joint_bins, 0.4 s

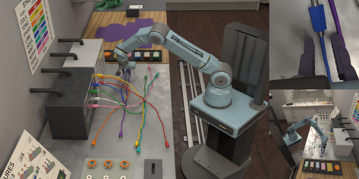R joints 54 53 -21 82 -11 49 59, 262 -585 15, -21 -17 -96, -65 76 0, 23. Torso joints 516. Base. Camera 1356 788 1128, -53 -62 -58, -74 67 -3

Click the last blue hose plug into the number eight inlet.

116 135 107 130 118 115 145 83 128 128 128 128
